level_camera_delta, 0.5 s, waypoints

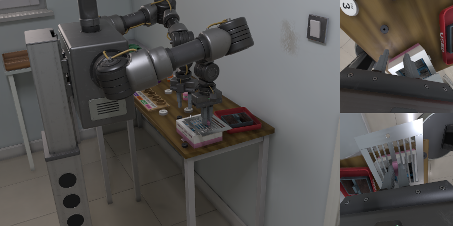R 109 708 1395, 0 100 0, -91 0 -42, 11. L 28 717 1571, 0 100 0, 92 -1 -40, 36. Base. Camera 1592, -2 43 90, 100 5 0

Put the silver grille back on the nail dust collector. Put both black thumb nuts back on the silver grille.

R471509564500500500497 L474554554500431501500 B500500500
